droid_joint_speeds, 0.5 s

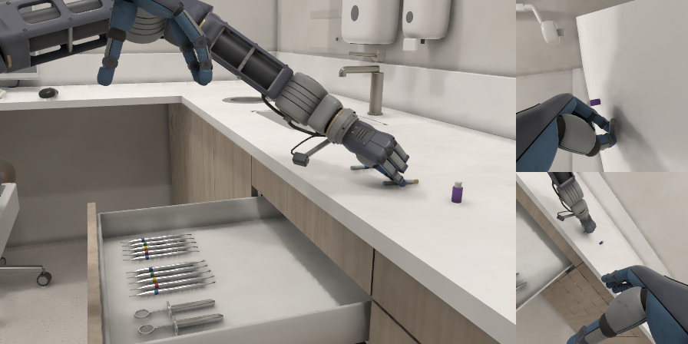R joints 3 -20 6 146 1 17 1, 497 -109 1008, 0 0 -100, 100 0 0, 81, tips 13 -10 103, 18 89 104, 3 90 105, -11 90 102. L joints 27 71 46 75 51 15 -166, 912 38 811, 71 -5 -71, -7 99 -15, 0, tips 9 -31 104, 15 -45 106, 5 -37 58, -9 -34 52. Torso joints 461. Camera 433 -660 1053, 30 91 -27, 95 -31 0

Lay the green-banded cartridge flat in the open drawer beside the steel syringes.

[0.00, 0.00, 0.00, 0.00, 0.00, 0.00, 0.00, 0.00, 0.000, 0.000, 0.000, 0.000, 0.000, 0.000, 0.000, 0.000, 0.000, 0.000, 0.000, 0.000, 0.04, -0.08, 0.07, 0.05, -0.23, -0.02, 0.25, 1.00, 0.000, 0.008, 0.004, -0.001, -0.012, 0.005, 0.000, -0.002, -0.003, 0.000, -0.001, -0.005, 0.000]
